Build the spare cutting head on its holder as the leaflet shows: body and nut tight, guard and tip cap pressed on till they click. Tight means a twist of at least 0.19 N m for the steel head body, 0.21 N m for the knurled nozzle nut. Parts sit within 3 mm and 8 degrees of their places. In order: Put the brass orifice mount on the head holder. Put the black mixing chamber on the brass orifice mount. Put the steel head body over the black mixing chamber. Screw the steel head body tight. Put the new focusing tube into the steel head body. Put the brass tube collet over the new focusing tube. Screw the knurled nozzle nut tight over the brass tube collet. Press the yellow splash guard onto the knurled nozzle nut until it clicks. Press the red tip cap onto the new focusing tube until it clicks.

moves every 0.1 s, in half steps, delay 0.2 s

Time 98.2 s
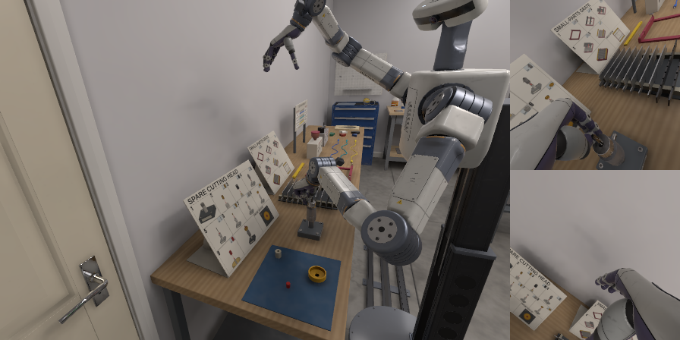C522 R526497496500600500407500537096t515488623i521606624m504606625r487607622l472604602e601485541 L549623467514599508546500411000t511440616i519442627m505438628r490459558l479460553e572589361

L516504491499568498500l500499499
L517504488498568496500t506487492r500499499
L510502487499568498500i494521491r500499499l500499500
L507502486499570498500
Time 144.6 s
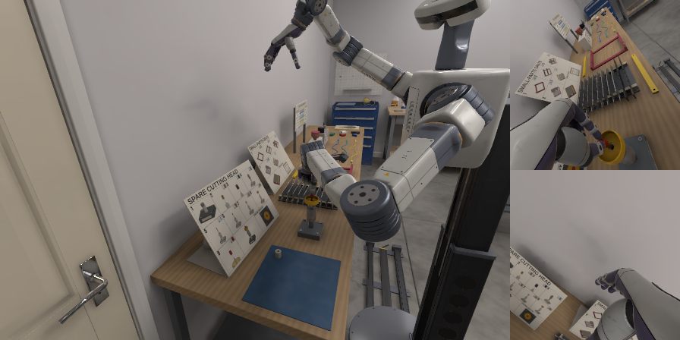C522 R527497495500600500407500537096t515488623i521606624m504606625r487607622l472604602e601484541 L551610465501600505489505401000t515462625i516444626m506457574r490460566l479460559e557569358

L500510500
L500514500
L500516500
L500518500
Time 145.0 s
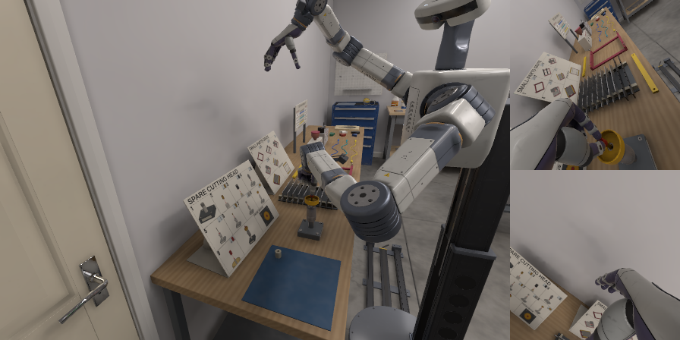C522 R527497495500600500407500537096t515488623i521606624m504606625r487607622l472604602e601484541 L551611465501600505489505401000t515462625i516444625m506457574r490460566l479460559e557569358

hold
L499516498
hold
hold
L499504498t500506499i499494500
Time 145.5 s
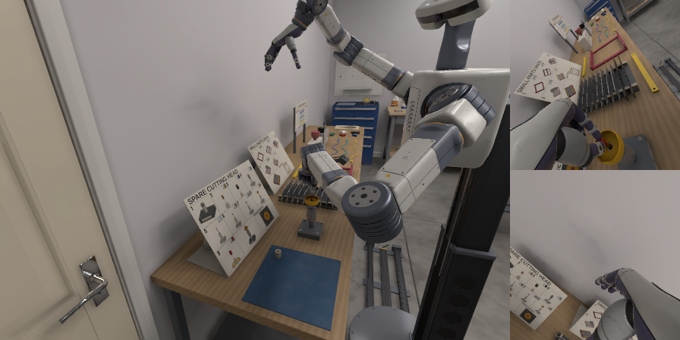C522 R527497495500600500407500537096t515488623i521606624m504606625r487607622l472604602e601484541 L552612466500600506489506401000t515462625i516444625m506457574r490460566l479460559e557570359

L499492498t500521499i499480500
L497470499t500531498i499471499
L496448495498500501500t500520500i499479500
L489436474496500502500t500507500i500493500
L479434452496500500500t500498501i500502500
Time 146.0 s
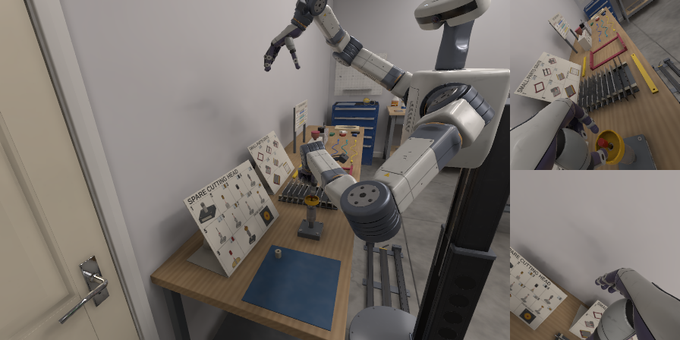C522 R526497495500600500407500537096t515488623i521606624m504606625r487607622l472604602e601485541 L551609465501600505489505401023t515479624i515427625m506456574r490460566l479460559e557569358

L469444435496500500500
L462458427496500500500
L465472435496500500500
L473480448
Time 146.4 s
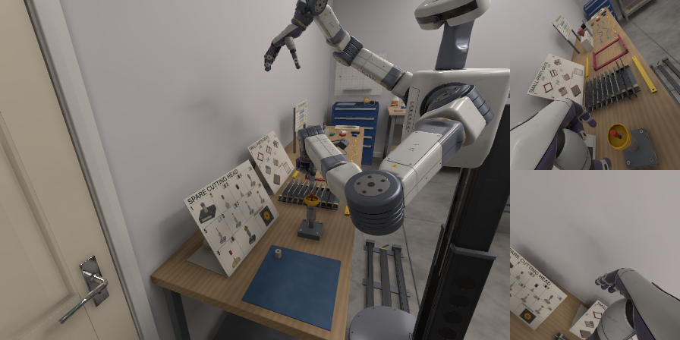C522 R527497495500600500407500537096t515488623i521606624m504606625r487607622l472604602e601484541 L547596457500600502489502401033t515486624i515420625m506456574r490460566l479460559e556561352

L485488472
hold
hold
hold
